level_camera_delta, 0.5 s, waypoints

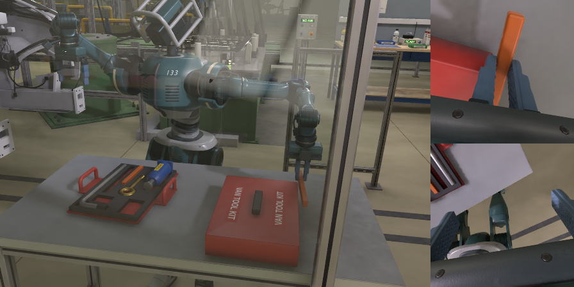R -520 298 1397, 0 100 0, -89 0 45, 110. L 302 565 1159, -1 100 1, 99 1 -12, 15. Base. Camera 641, 1 36 93, 100 -2 0

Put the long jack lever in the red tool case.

R500500500 L411440483500502500485
